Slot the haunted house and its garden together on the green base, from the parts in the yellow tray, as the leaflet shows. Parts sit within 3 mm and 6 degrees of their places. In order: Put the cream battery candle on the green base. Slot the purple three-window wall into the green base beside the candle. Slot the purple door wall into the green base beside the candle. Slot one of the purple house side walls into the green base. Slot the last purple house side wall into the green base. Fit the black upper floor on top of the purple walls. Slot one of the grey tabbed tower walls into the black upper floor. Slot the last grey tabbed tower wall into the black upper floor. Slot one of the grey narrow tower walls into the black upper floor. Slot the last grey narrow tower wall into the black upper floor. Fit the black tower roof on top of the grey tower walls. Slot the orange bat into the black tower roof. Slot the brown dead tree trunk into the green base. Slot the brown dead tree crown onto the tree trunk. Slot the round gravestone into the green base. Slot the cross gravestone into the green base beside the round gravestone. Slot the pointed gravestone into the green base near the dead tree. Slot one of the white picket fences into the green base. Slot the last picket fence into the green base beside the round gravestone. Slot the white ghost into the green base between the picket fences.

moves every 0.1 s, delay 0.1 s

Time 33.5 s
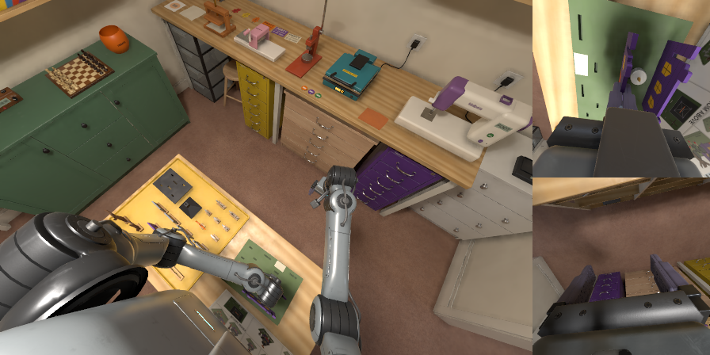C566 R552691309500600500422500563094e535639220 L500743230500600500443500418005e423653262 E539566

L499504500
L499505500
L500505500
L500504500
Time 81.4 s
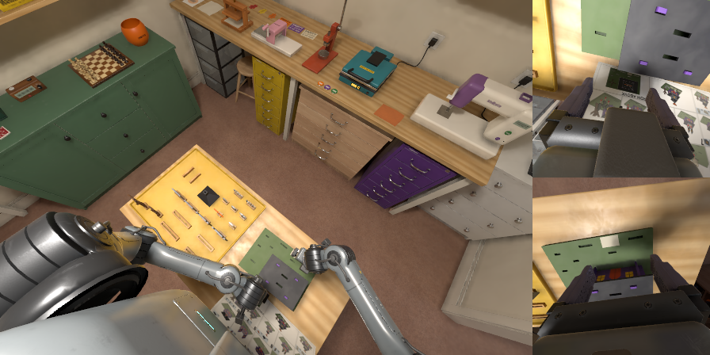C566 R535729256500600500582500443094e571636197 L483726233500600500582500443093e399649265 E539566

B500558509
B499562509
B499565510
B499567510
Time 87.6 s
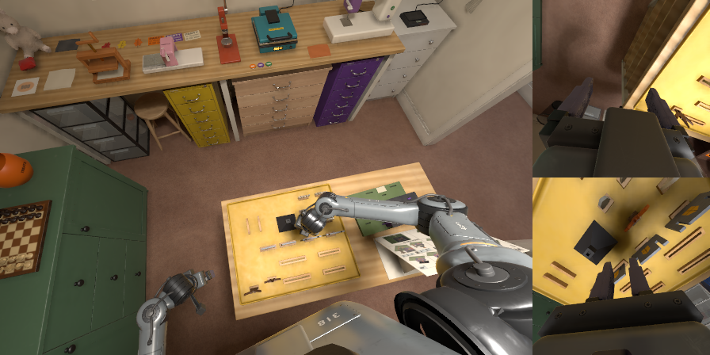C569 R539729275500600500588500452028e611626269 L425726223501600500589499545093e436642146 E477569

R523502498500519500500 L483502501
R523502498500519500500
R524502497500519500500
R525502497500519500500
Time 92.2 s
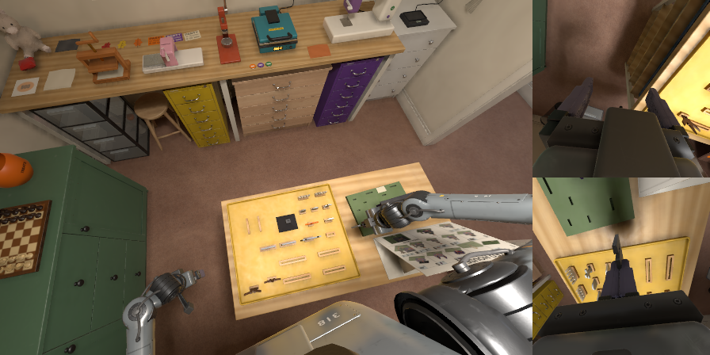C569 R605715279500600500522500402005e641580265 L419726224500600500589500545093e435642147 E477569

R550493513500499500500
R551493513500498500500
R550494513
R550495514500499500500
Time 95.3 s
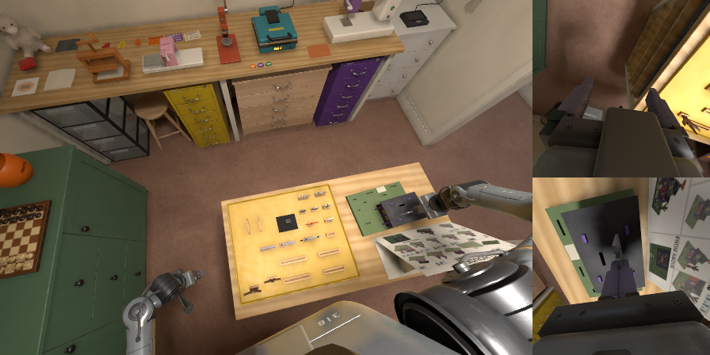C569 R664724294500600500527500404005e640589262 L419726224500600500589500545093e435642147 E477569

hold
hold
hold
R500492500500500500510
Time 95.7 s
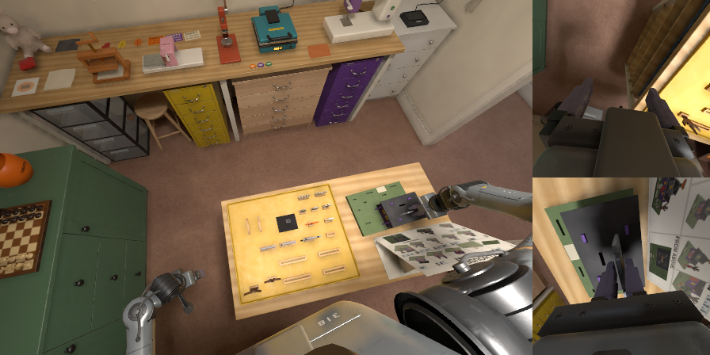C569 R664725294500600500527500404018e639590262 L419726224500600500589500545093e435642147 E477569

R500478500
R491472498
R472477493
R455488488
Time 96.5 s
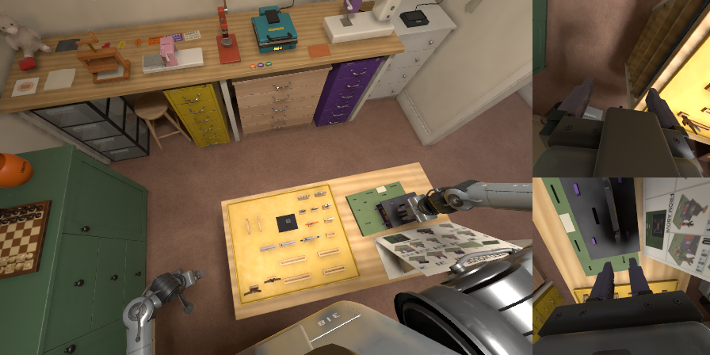C569 R639715288501600500526500403028e641573266 L419726224500600500589500545093e435642147 E477569

R448510487
R448509487500501500500
R448509487500502500500
R448510487
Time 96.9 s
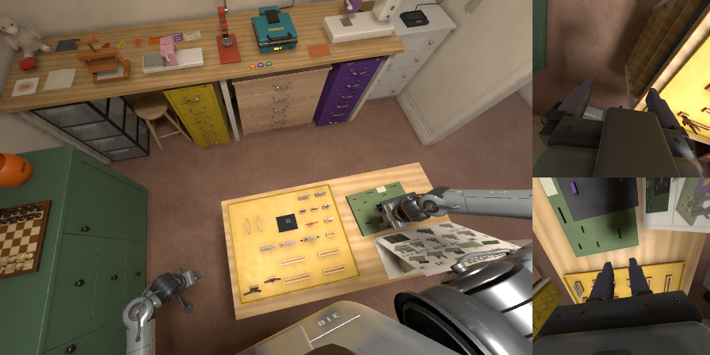C569 R618718283500600500525500403028e641578265 L419726224500600500589500545093e435642147 E477569

R448510487
R448509488500501500500
R449509487
R448510487500501500500
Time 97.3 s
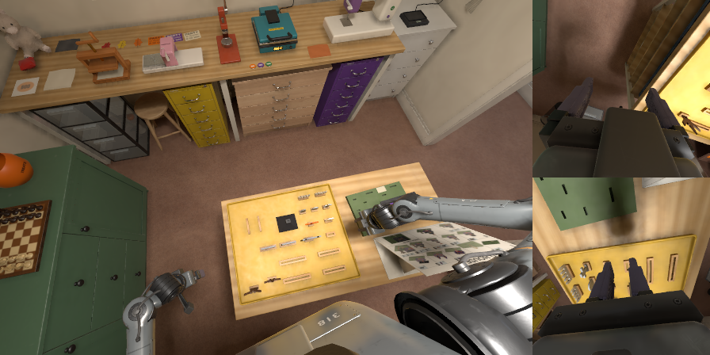C569 R595722277500600500523500403028e639592262 L419726224500600500589500545093e435642147 E477569

R448510487e484537497
R448511487500501500500
R449512488500501500500
R451515487
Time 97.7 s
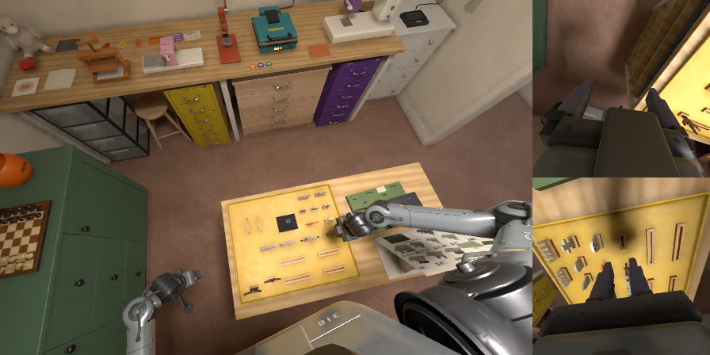C569 R570728271500600500521500402028e629613259 L419726224500600500589500545093e434642147 E477569

R454518488500501500500
R462519490
R475519494
R488514498
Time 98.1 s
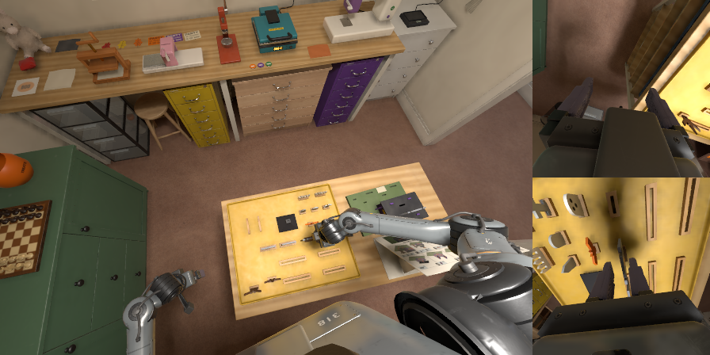C569 R551736266500600500521500402028e618627256 L419726224500600500589500545093e434642147 E477569

R497506499
hold
R501500500
hold
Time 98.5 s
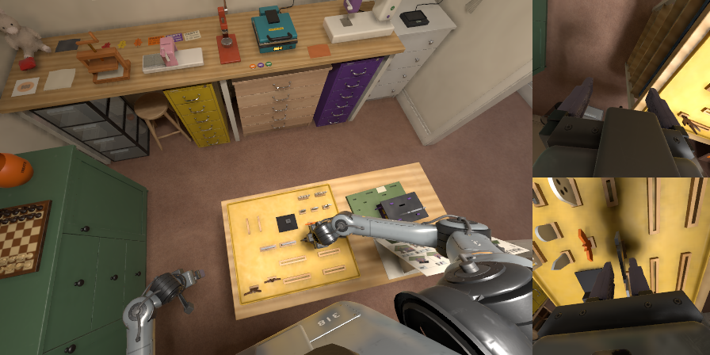C569 R550738266500600500520500402028e617628256 L419726224500600500589500545093e434642147 E477569

hold
R500511500
R500520500
R499521499
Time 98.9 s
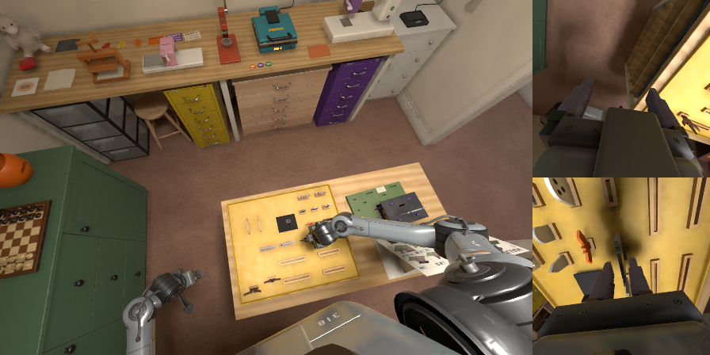C569 R550743265500600500520500402028e615630256 L419727224500600500589500545093e434642147 E477569

R499517500
R500510501
hold
hold
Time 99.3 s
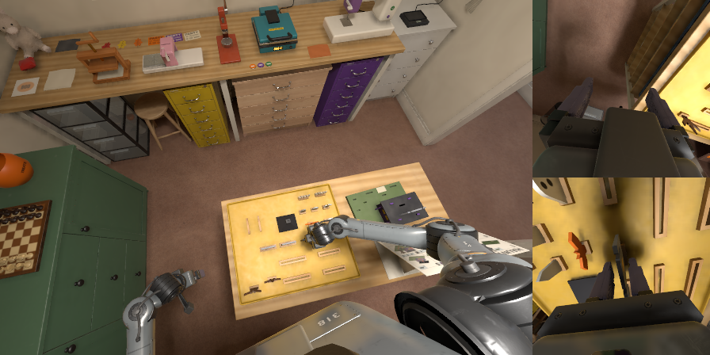C569 R549748266500600500520500402028e613632255 L419726224500600500589500545093e435642147 E477569

R500500499500501500472
hold
R500500500
hold
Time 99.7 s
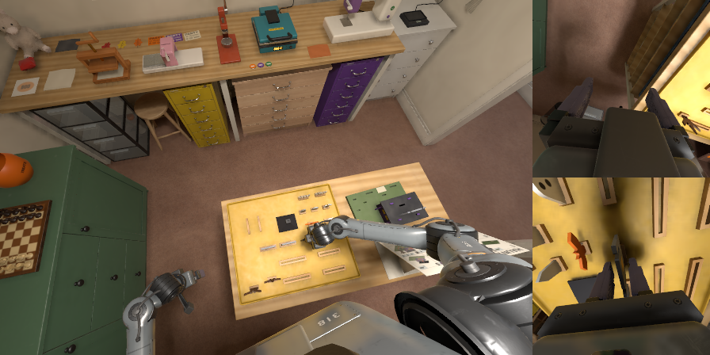C569 R549748265500600500520500402028e613632255 L419726224500600500589500545093e434642147 E477569

hold
hold
hold
hold
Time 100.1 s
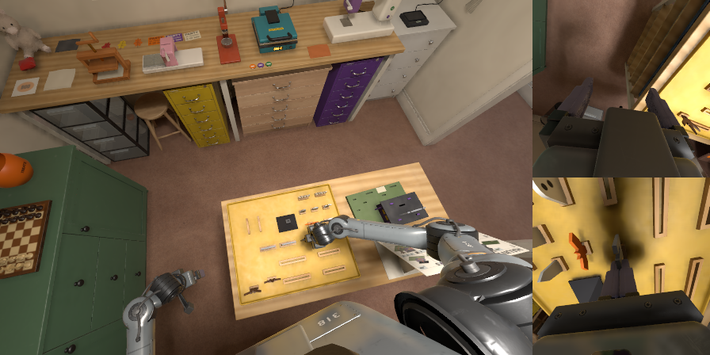C569 R549747266500600500520500402005e613632255 L419727224500600500589500545093e434642147 E477569

hold
hold
R500489499
R501475500
R505463503
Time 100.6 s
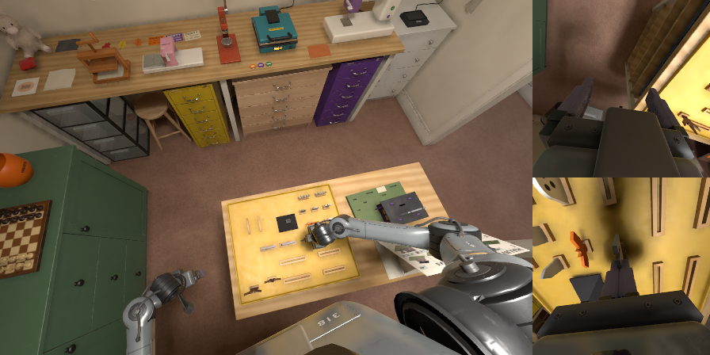C569 R549744265500600500520500402005e614631255 L419726224500600500589500545093e435642147 E477569

R511458507
R523462515
R534470522499499500500
R541478526
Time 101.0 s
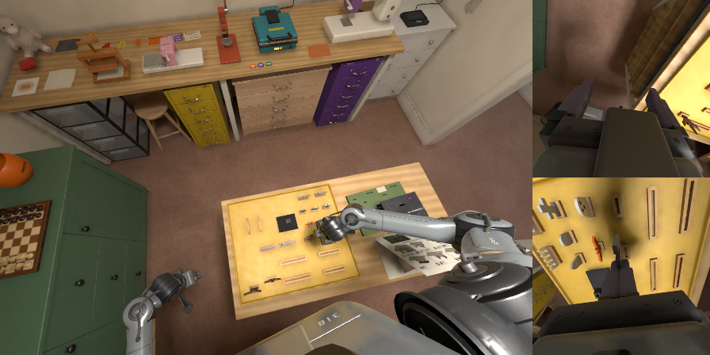C569 R557727270500600500520500402005e623622258 L419726224500600500589500545093e435642147 E477569

R543484528500499500500
R544488528500499500500
R545491528
R546492527500499500500
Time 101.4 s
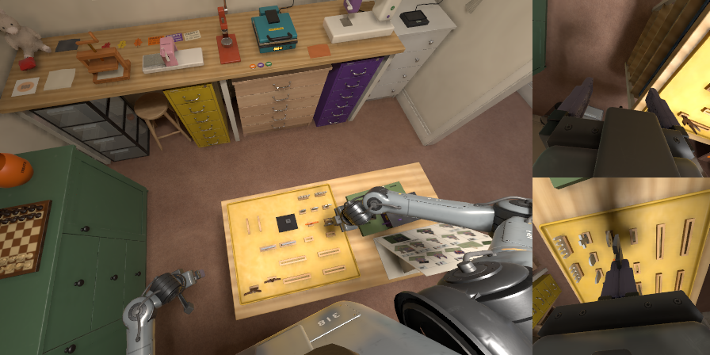C569 R578720284500600500521500402005e634603263 L419726224500600500589500545093e434642147 E477569

R547492526
R548492524500499500500
R549492520
R550492517500499500500
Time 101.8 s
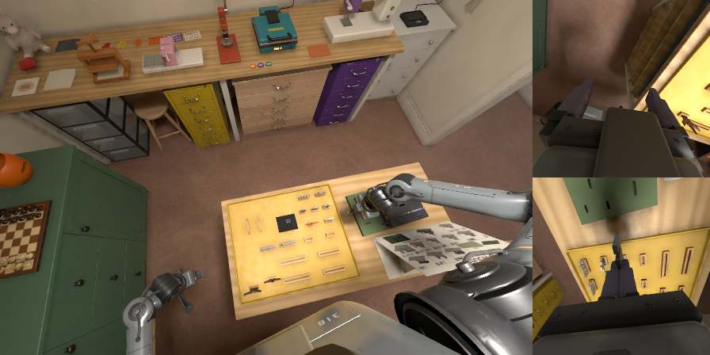C569 R599717294500600500523500403005e638589265 L419726224500600500589500545093e435642147 E477569

R551492516
R551492513500499500500
R551492510501498500500
R553493507
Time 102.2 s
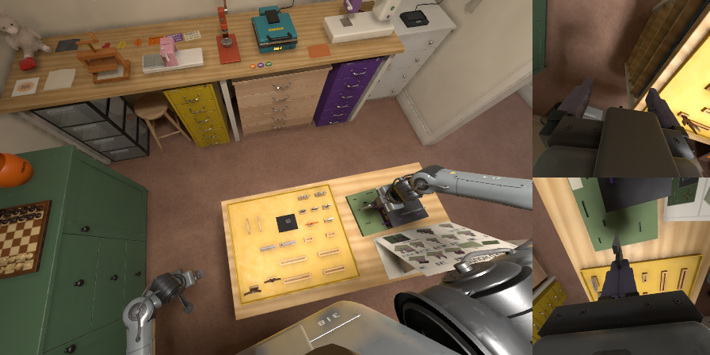C569 R619714300500600500524500403005e640581266 L419726224500600500589500545093e435642147 E477569

R553493506500499499500
R553494505
R553498504
R552505504500499500500
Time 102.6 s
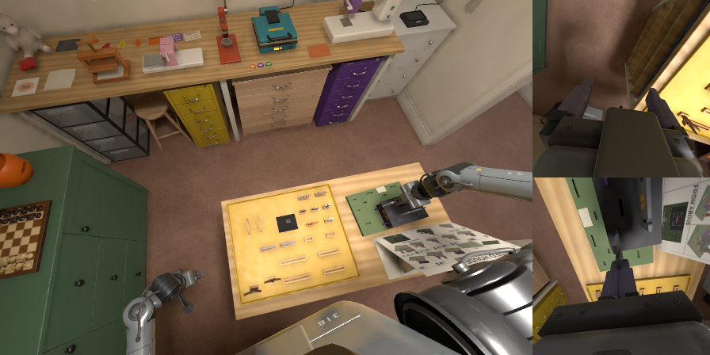C569 R646711302500600500526500403005e641575266 L419726224500600500589500545093e434642147 E477569

R547511504
R534517503
R519520502
R507516500
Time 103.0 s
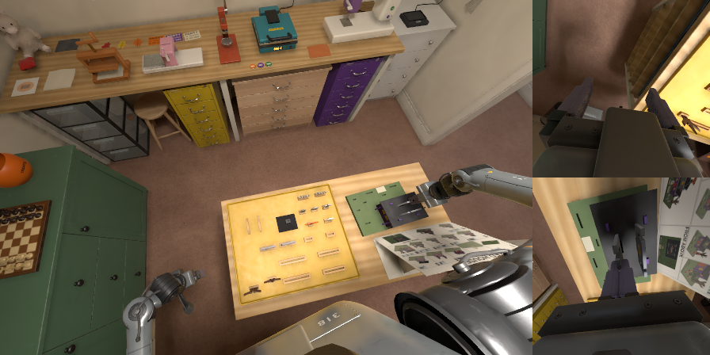C569 R661716303500600500527500404005e640583265 L419727224500600500589500545093e434642147 E477569

R502508500
hold
R500501500
hold
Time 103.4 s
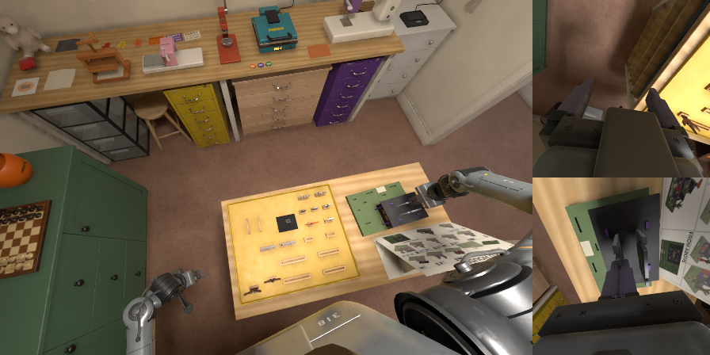C569 R662720304500600500527500404005e639589264 L419726224500600500589500545093e434642147 E477569

hold
hold
R499502500
R499504500500499500500
R499504500
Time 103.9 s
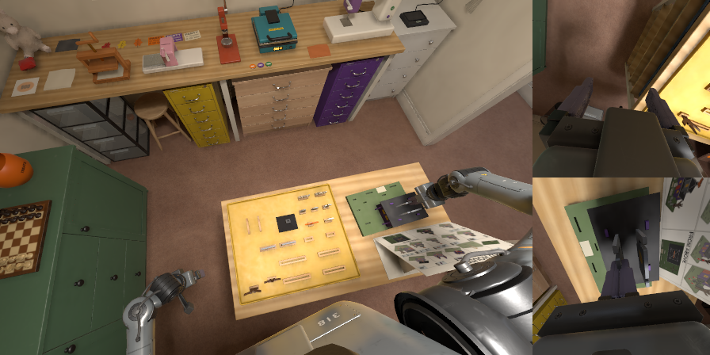C569 R661721303500600500527500404005e639590264 L419727224500600500589500545093e434642147 E477569

R500504500
R500504500
R500505500
R500504501
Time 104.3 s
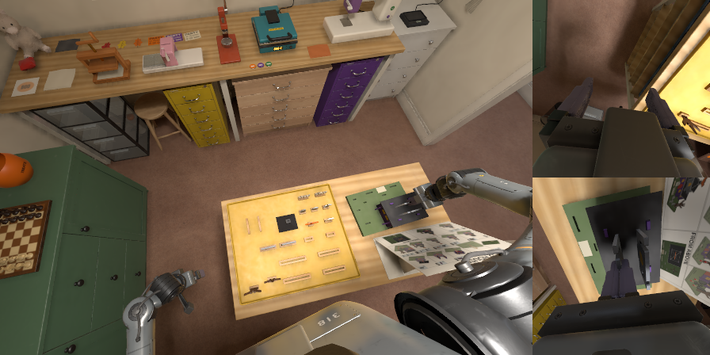C569 R661723303500600500528500404005e638592264 L419726224500600500589500545093e434642147 E477569

R500504500
R500504500
R500504500
R500503500
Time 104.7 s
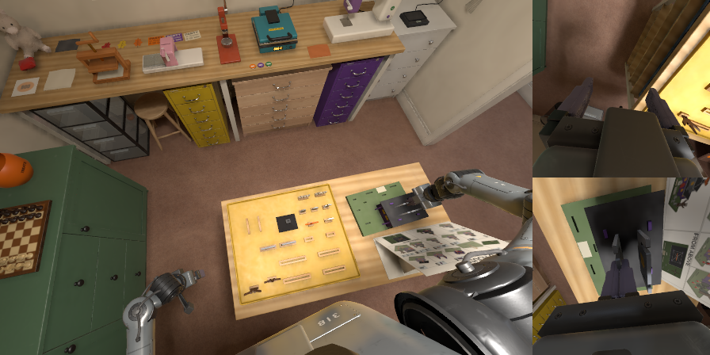C569 R661724303500600500528500404005e637594264 L419726224500600500589500545093e434642147 E477569

hold
hold
R500500500
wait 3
R500500500500500500513
hold
hold
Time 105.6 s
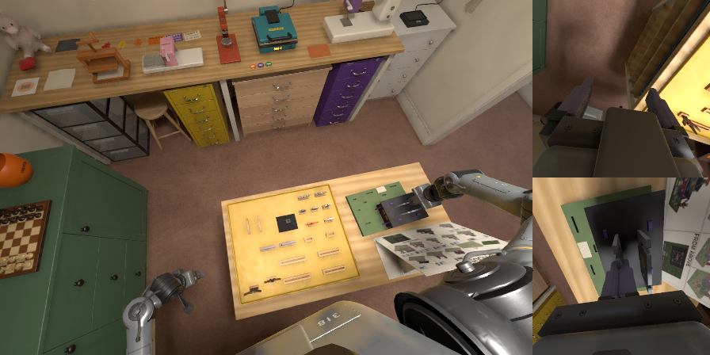C569 R661724304500600500528500404005e637595264 L419726224500600500589500545093e434642147 E477569

hold
R500499500500500500510
R500489500
R499476500
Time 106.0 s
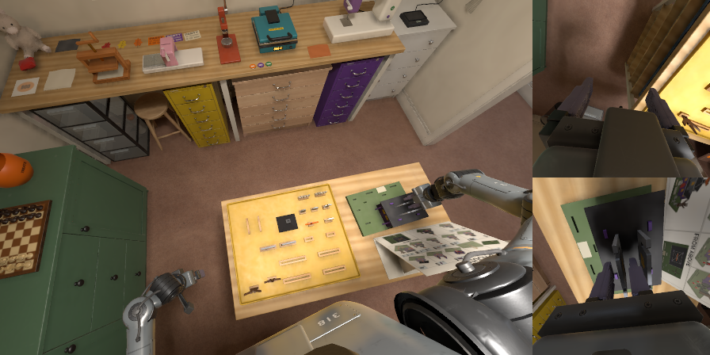C569 R661724303500600500527500404028e637594264 L419726224500600500589500545093e434642147 E477569

R485473496
R464480489
R451491483
R448499482500501501500
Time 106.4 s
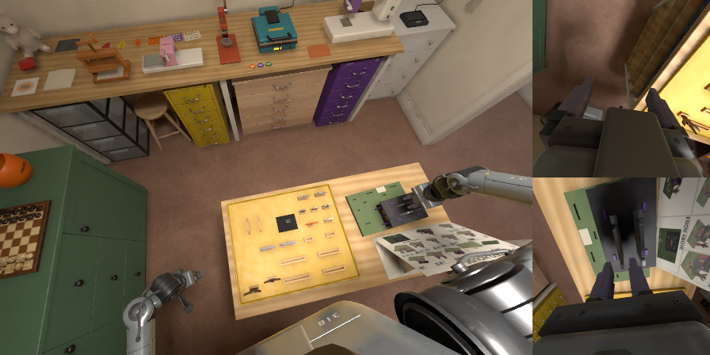C569 R651714300501600500528500404028e641579265 L419727224500600500589500545093e434642147 E477569

R447504483
R447507484500501500500
R448509485500501500500
R448509483
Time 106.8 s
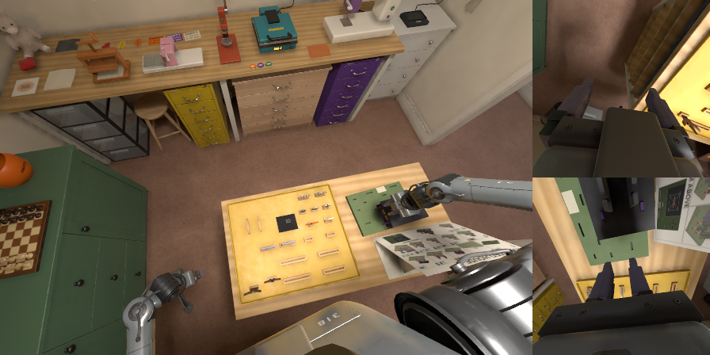C569 R628716293500600501526500403028e641576266 L419726224500600500589500545093e434642147 E477569

R448509483499501500500
R448509484
R448509484500501501500
R448509484
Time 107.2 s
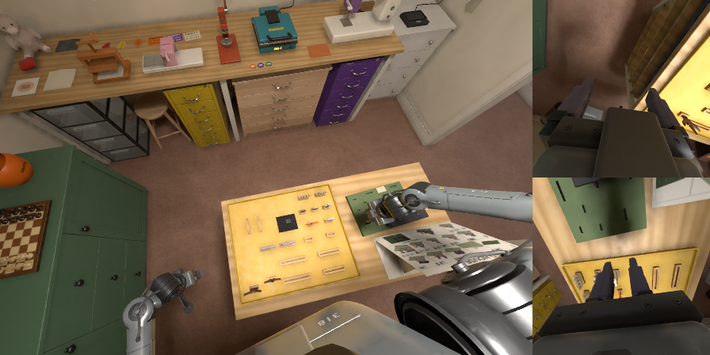C569 R602720285500600500524500403028e640588263 L419726224500600500589500545093e434642147 E477569

R448509484500501500500
R447509484
R448509483500501500500
R448509483500501500500
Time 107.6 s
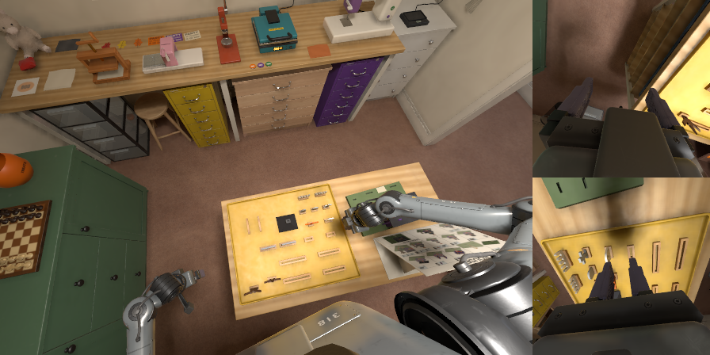C569 R582724279500600500523500403028e636600261 L419726224500600500589500545093e434642147 E477569

R448509484500501500500
R448508484500501500500
R448509483
R449510484500501500500
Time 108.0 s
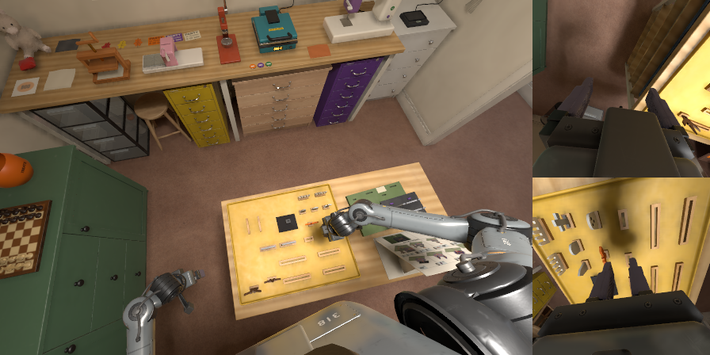C569 R559728271500600500522500402028e627617257 L419726224500600500589500545093e434642147 E477569

R449511484
R449512484500501500500
R450514484
R454517485
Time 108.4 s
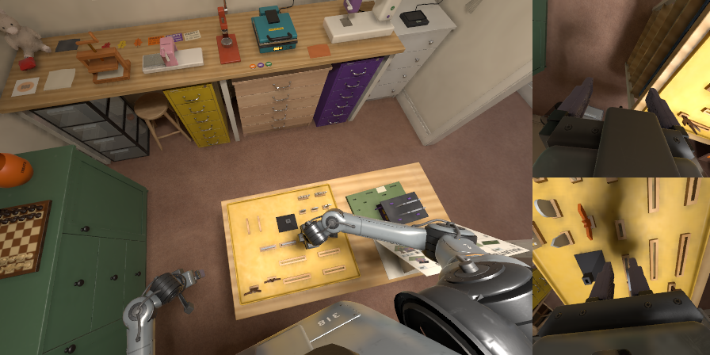C569 R533734263500600500520500402028e607636253 L419726224500600500589500545093e434642147 E477569

R466519489
R479519493
R491512498
hold
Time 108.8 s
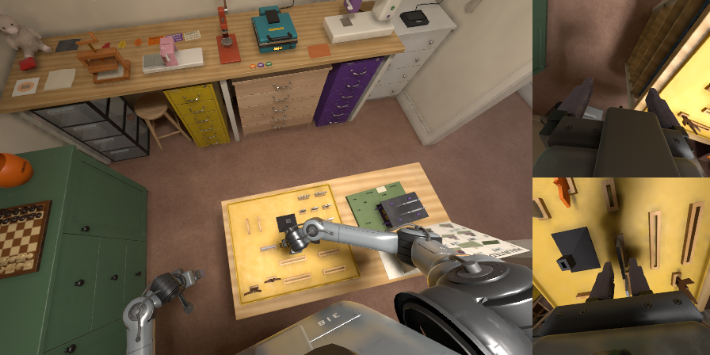C569 R523741260500600500520500402028e597642252 L419726224500600500589500545093e435642147 E477569

R500500500
hold
R500501500
R500508500
R499516499500501500500
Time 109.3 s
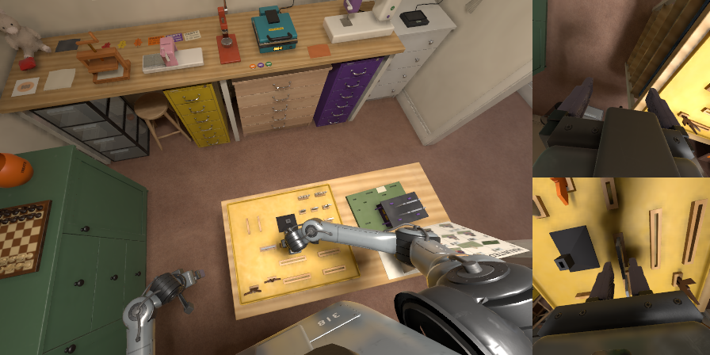C569 R523742260500600500520500402028e597642253 L419726224500600500589500545093e434642147 E477569

R499519499
R500517500
R500510500
R500503500
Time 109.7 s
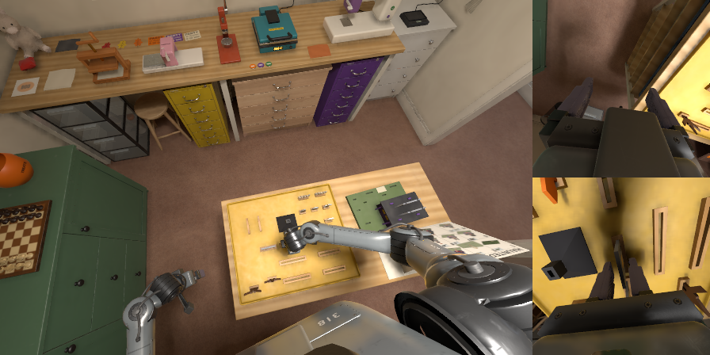C569 R523749260500600500520500402028e594643253 L419726224500600500589500545093e435642147 E477569

hold
R501500500500500500472
R500500500
hold
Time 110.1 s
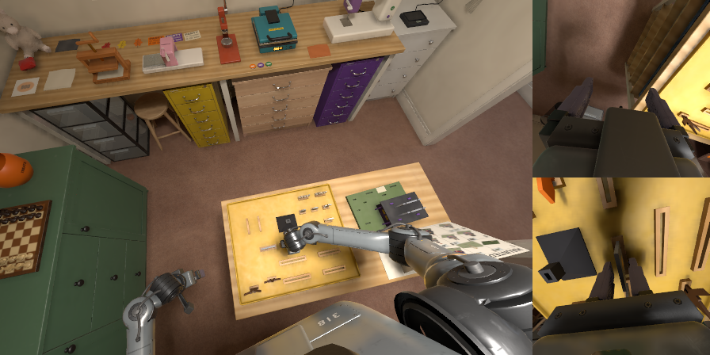C569 R523750260500600500520500402028e594643253 L419726224500600500589500545093e434642147 E477569

hold
hold
hold
hold
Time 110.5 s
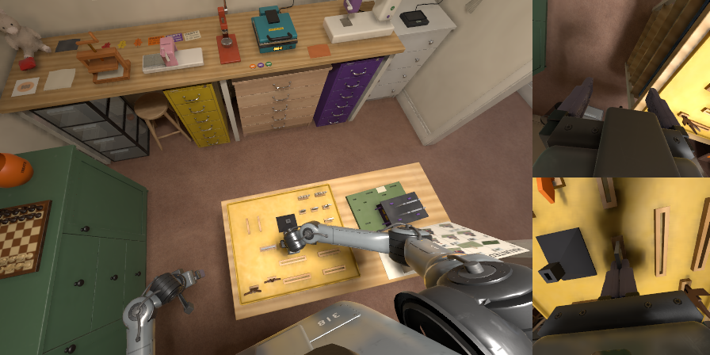C569 R522750260500600500520500402005e594643253 L419726224500600500589500545093e434642147 E477569

hold
R500488500
R501475500
R509466502500499500500e519491500
R519462505500498500500e525488501
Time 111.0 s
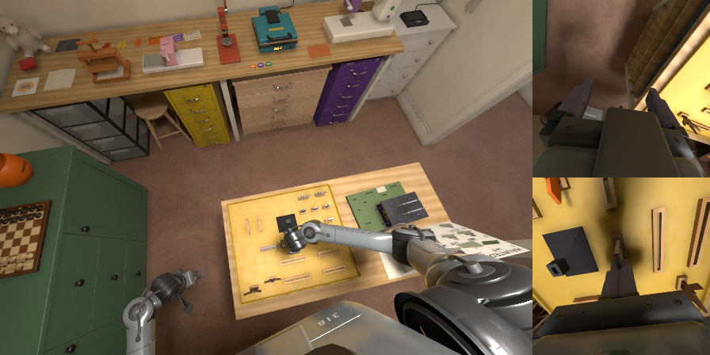C569 R523742260500600500520500402005e599641253 L419726224500600500589500545093e434642147 E477569

R532466509500495500500
R543474512500491499500
R548480514500488499500
R549483514499486500500
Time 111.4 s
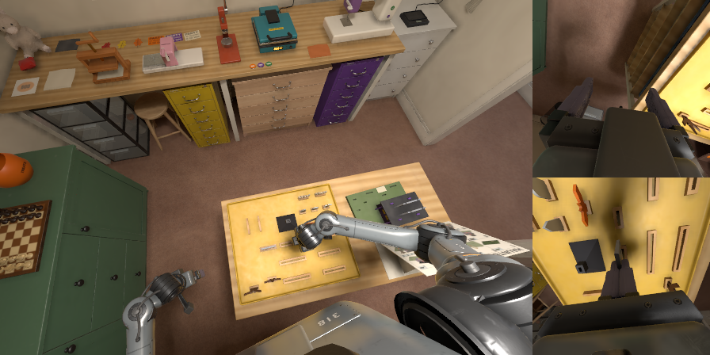C569 R538728264500600501530500405005e614630256 L419726224500600500589500545093e435642147 E477569

R550485514499485500500
R551486514500484500500
R550486513500483500500
R550486513500482500500
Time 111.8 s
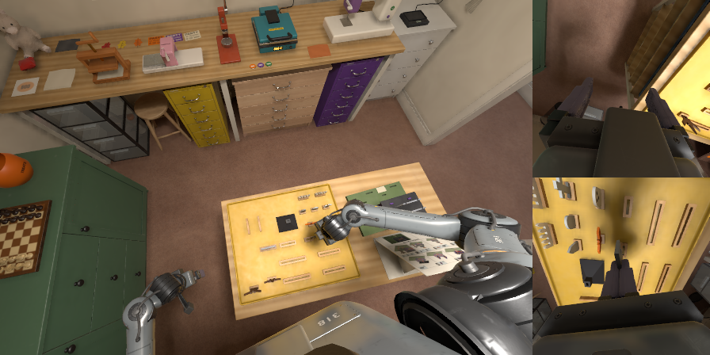C569 R557723270500600500548500413005e626617260 L419726224500600500589500545093e435642147 E477569

R549487514500482500500
R548487514500482500500
R547487514500482500500
R547488513500482500500
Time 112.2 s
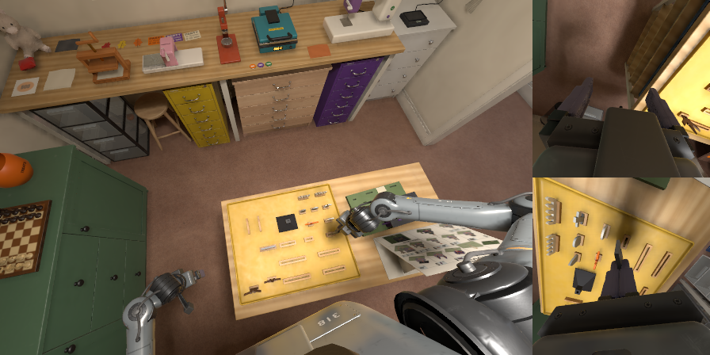C569 R579717275500600500571500429005e636597263 L419726224500600500589500545093e435642147 E477569

R547488512500482500500
R546487513500482500500
R546487513500482500500
R546488513500482500500
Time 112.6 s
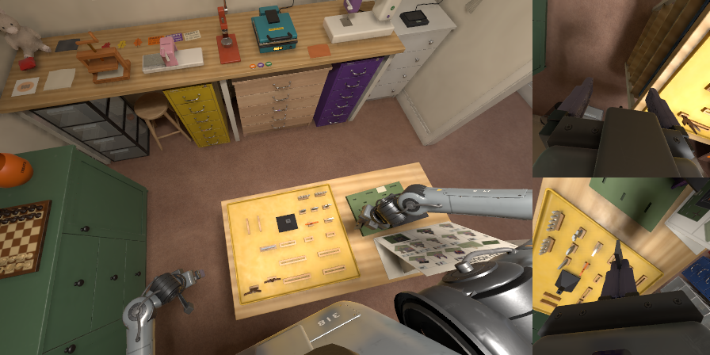C569 R602710282500600500589500455005e641575266 L419726224500600500589500545093e435642147 E477569

R547488513500481500500
R548487513500481500500
R549486514500482500500
R550487514500483500500
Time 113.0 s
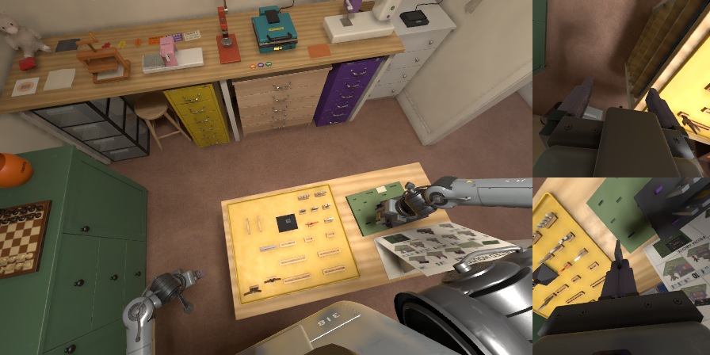C569 R620705287500600500598500478005e640565268 L419726224500600500589500545093e435642147 E477569

R551487513500483500500
R550487514500483500500
R550489514500484500500
R550493514500486500500
